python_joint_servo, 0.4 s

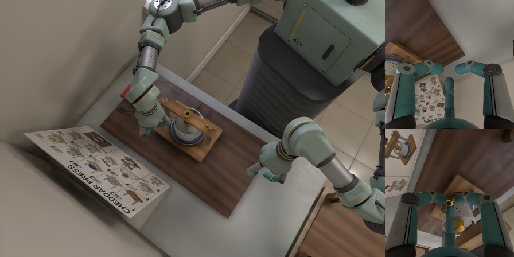R joints 82 27 -83 74 -134 110 -8, 599 -178 139, 1 0 -100, -95 -31 -1, 11, tips 0 -15 132, 11 7 131, -11 7 132. L joints 75 44 -69 132 -153 127 137, 440 177 200, 29 -3 -96, -16 98 -8, 24, tips 0 20 132, 18 -11 132, -17 -10 132. Torso joints 435. Base. Camera 705 174 1031, -22 -27 -94, -78 63 0
right.servo_j([1.433, 0.476, -1.450, 1.286, -2.339, 1.928, -0.135])
right.gripper.move(0.011)
right.move_thumb(0.000, -0.015, 0.132)
right.move_index(0.011, 0.007, 0.131)
right.move_middle(-0.011, 0.007, 0.132)
left.servo_j([1.315, 0.766, -1.208, 2.300, -2.668, 2.209, 2.391])
left.gripper.move(0.024)
left.move_thumb(0.000, 0.020, 0.132)
left.move_index(0.018, -0.011, 0.132)
left.move_middle(-0.017, -0.010, 0.132)
torso.move(0.435)
base.move(0.000, 0.000, 0.000)

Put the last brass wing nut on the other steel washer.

right.servo_j([1.548, 0.688, -1.437, 1.683, -2.287, 2.085, -0.027])
right.gripper.move(0.000)
right.move_thumb(0.000, -0.010, 0.129)
right.move_index(0.007, 0.003, 0.128)
right.move_middle(-0.007, 0.002, 0.128)
left.servo_j([1.315, 0.765, -1.209, 2.297, -2.668, 2.208, 2.390])
left.gripper.move(0.025)
left.move_index(0.019, -0.011, 0.132)
left.move_middle(-0.018, -0.011, 0.132)
